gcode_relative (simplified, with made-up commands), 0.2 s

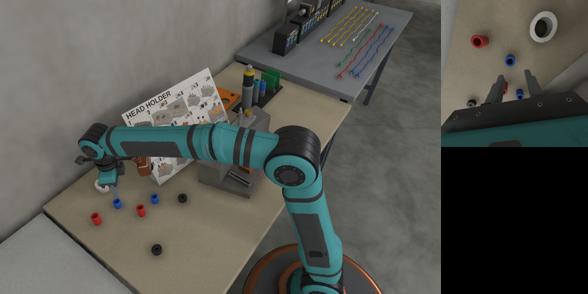R 501 597 97, 0 0 -100, 98 -20 0, 42. Base. Camera -211 488 949, 65 -24 -72, -35 -94 1

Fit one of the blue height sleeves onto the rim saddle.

G91 G1 X-1.8 Y6.9 Z-21.4 A0.0 B0.0 C0.3 S41.9
